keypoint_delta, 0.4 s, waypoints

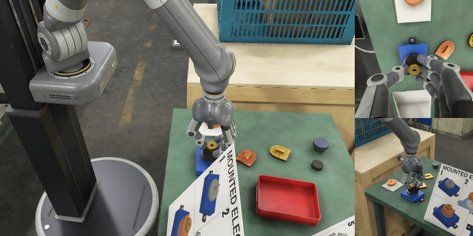R 92 677 649, 3 100 0, 98 -3 -19, 26, tips 0 -25 176, 30 16 176, 0 25 179, -30 16 176. Base. Camera 1586, -1 66 75, 100 2 0

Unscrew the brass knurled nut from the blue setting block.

R503500498519500477477501533t500512496i500500500m500490497r500500500 B500500500
